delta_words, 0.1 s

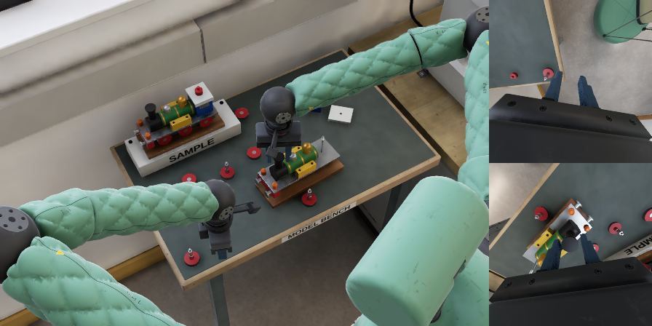R 33 1398 1027, 0 100 0, -100 0 -2, 37. L -110 1378 752, 0 100 1, 12 1 -99, 31. Base. Camera 1552, -3 81 59, 100 4 0

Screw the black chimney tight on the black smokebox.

R right 1 down 2 ccw 28 L down 2 tipaway 0 B500500500
